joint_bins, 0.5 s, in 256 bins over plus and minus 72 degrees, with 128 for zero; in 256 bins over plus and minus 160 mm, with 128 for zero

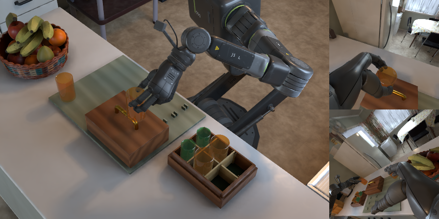R joints 75 51 -18 113 -78 63 -100, 455 -132 302, -14 97 -19, 99 14 -2, 96, tips 15 -12 123, 21 106 124, 4 106 125, -13 107 122, -28 104 102. L joints 144 74 -107 104 71 -73 100, 563 409 207, 55 -38 -74, -57 -82 0, 49, tips 15 -13 125, 24 -76 126, 6 -77 125, -10 -42 56, -22 -41 51. Torso joints 182. Base. Camera 868 1167 1039, -31 -60 -73, -90 44 2

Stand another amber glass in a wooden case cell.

128 128 128 128 128 128 128 255 128 128 128 128 128 128 128 128 128 128 128 128 128 128 128 133 152 135 126 125 119 108 90 128 128 128 128 128 128 128 128 128 128 128 128 128 128 128 128 128 128 128
